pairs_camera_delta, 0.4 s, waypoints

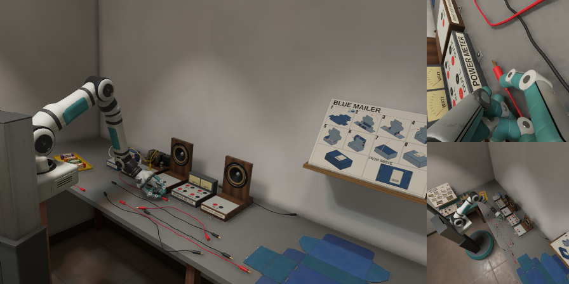R -265 261 1621, 74 67 0, -36 40 84, 27, tips 0 24 110, 16 -5 146, -16 -18 81, -9 13 146, -16 -5 147. Base. Camera 787, 9 -95 -30

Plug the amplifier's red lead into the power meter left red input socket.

position x=+5 y=+16 z=+3 rotation rx=+0.1 ry=-0.1 rz=-0.1 grip=+1 thumb thumb_x=+0 thumb_y=+5 thumb_z=-10 index index_x=+0 index_y=+0 index_z=+0 middle middle_x=+3 middle_y=+2 middle_z=+11 ring ring_x=+0 ring_y=+0 ring_z=+0 little little_x=+0 little_y=+0 little_z=+0 | base forward=+0 left=+0 turn_left=+0.0
